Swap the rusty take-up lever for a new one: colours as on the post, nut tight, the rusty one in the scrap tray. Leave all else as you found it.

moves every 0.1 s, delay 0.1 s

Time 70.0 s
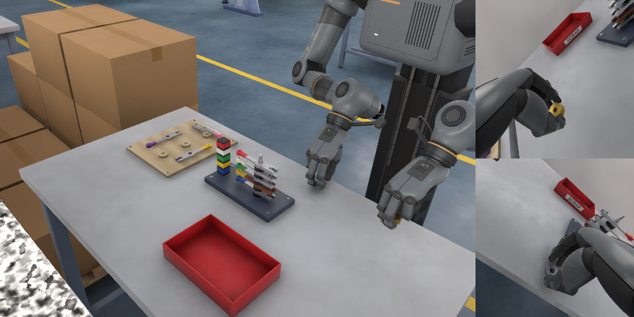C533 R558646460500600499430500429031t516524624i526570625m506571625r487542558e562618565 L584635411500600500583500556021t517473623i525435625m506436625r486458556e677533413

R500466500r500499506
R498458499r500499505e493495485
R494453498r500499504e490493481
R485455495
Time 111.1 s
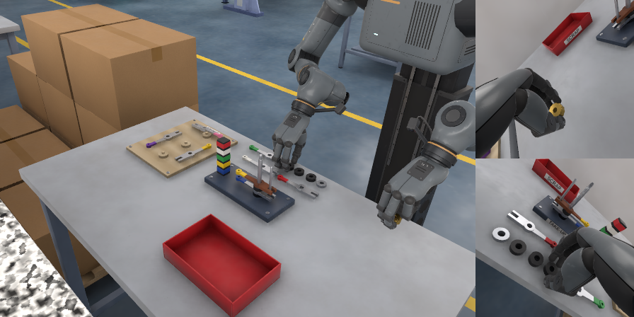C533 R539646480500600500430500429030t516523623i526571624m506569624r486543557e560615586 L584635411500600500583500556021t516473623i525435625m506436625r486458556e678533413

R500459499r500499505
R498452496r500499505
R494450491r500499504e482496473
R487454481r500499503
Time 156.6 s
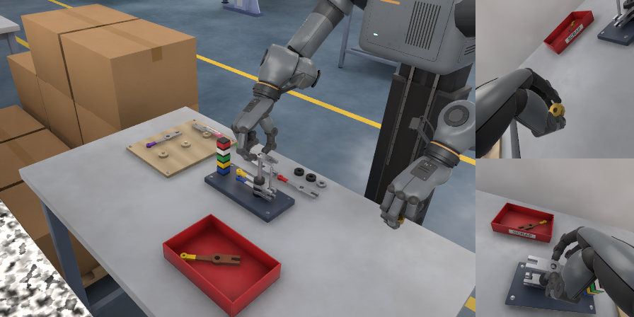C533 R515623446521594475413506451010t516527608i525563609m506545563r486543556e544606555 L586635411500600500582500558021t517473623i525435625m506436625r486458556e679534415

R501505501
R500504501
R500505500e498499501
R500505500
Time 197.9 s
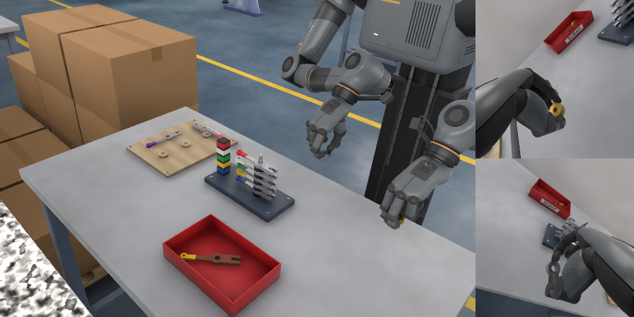C533 R555626461500600500416500445010t517527608i525562609m506544564r487542557e552612556 L586635411500600500582500558021t517473623i525435625m506436625r486458556e679533415

R461474486
R453487484
R450495483
R451499483e483485493
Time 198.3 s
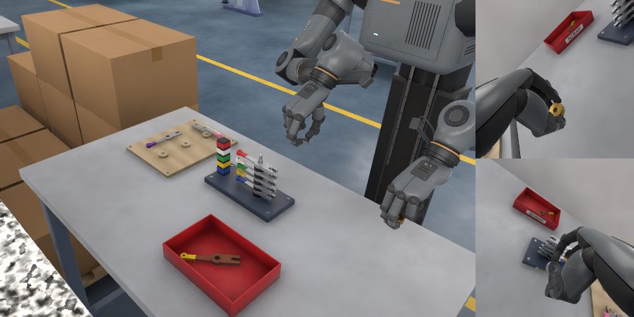C533 R535616453501600500416501445010t517527608i525562609m506544564r487542557e545606549 L586635411500600500582500558021t517473623i525435625m506436625r486458556e679533415

R454501483
R459501485
R469501490
R480501494
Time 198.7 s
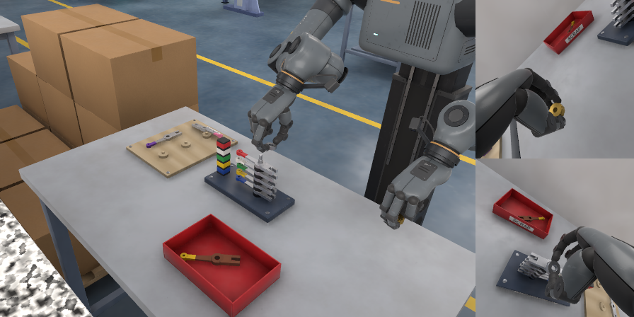C533 R518616447501600500416501445010t517527608i525562609m506544564r487542557e540600546 L586635411500600500582500558021t517473623i525435625m506436625r486458556e679533415

R491500497
hold
hold
hold
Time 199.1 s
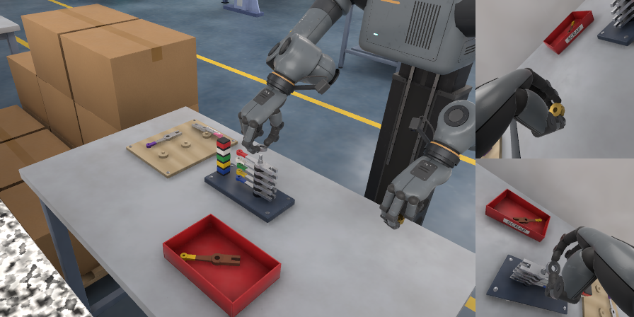C533 R516616446500600500416500445010t517527608i525562609m506544564r487542557e539599546 L586635411500600500582500558021t517473623i525435625m506436625r486458556e679533415

R500501500
R499502499
R499504497
R500506497
R501508499
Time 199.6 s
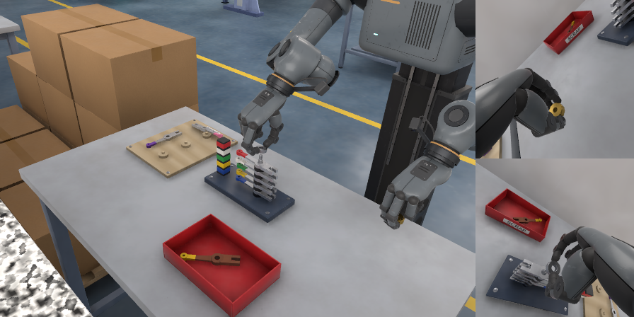C533 R515618445500600500416500445010t517527608i525562609m506544564r487542557e539600545 L586635411500600500582500558021t517473623i525435625m506436625r486458556e679533415

R500509501
R500509501
R500509501
R500507500
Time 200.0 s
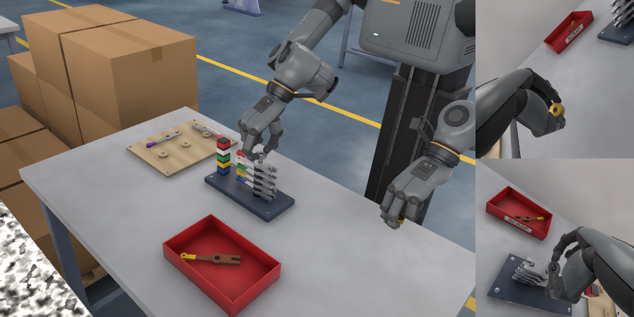C533 R516621445500600500416500445010t517527608i525562609m506544564r487542557e540601546 L586635411500600500582500558021t517473623i525435625m506436625r486458556e679533415

R500504500
hold
hold
hold
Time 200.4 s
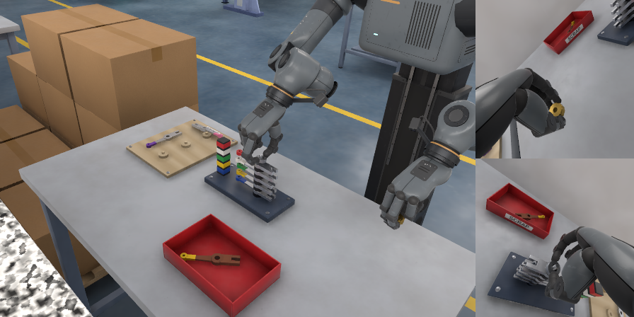C533 R516623445500600500416500445010t517527608i525562609m506544564r487542557e541601546 L586635411500600500582500558021t517473623i525435625m506436625r486458556e679533415

R500501500500499500500t501505498i499495497
R500502500t499500500i500499500
R500502500500499500500t500499500i500501500
R500500500t500498500i500502500 L500498500
R500497501t500497500i500503500 L500493500500501500500
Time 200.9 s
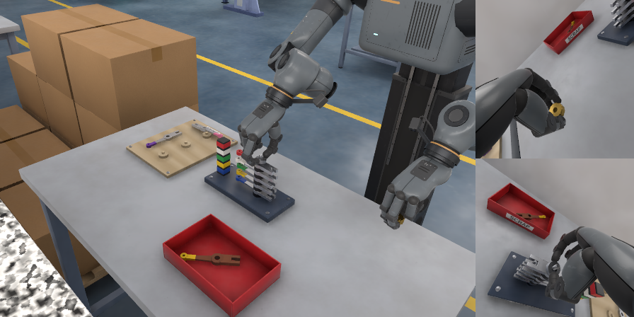C533 R515624445500600500417500444011t516526608i525563609m506544564r487542557e540601547 L586635411500600500582500558021t517473623i525435625m506436625r486458556e679533415

R500493501t500497500i500504500m500500501 L500485501500502500500
R500488500t501493500i501509500m500499505r500499505 L499474501500502500500
R499483501t501496499m500500506 L498464501500502500500
R494478507500499500500m500500506r500499506 L492457505500503500500
